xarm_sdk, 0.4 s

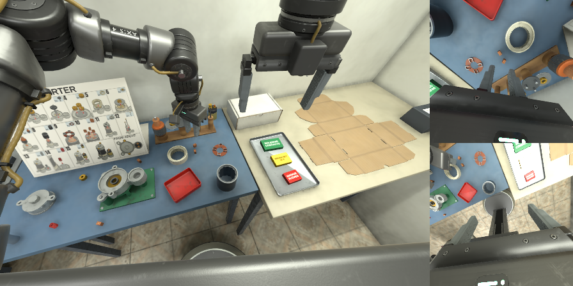R 363 -131 376, 0 0 -100, 0 -100 0, 110. L 539 55 123, 1 1 -100, 61 79 1, 29. Base. Camera 125 -4 563, 62 -4 -78, -6 -100 0
right.set_servo_cartesian([363.5, -130.5, 375.9, -180.0, 0.0, 0.0])
right.set_gripper_position(850)
left.set_servo_cartesian([539.5, 54.6, 123.1, 179.3, 0.2, 142.6])
left.set_gripper_position(227)
base.move(0.0, 0.0, 0.0)

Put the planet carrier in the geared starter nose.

right.set_servo_cartesian([363.9, -131.4, 375.6, -180.0, 0.0, 0.1])
left.set_servo_cartesian([550.9, 60.6, 134.6, 179.3, 0.1, 142.6])
left.set_gripper_position(529)
